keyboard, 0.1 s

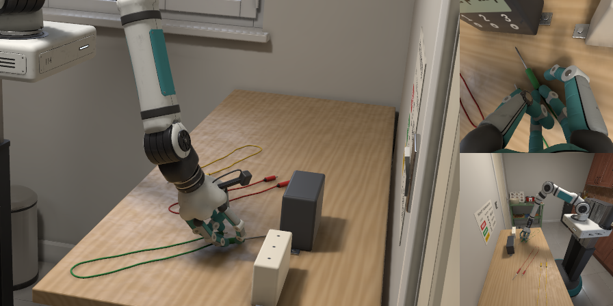R 28 631 1408, 47 83 30, -70 55 -45, 19, tips 0 29 100, 33 -11 146, 9 9 149, -8 9 148, -33 -11 146. Camera 658, 2 31 95, 100 -6 0

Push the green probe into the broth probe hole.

> d3 r12 w2 k2 j3 x15
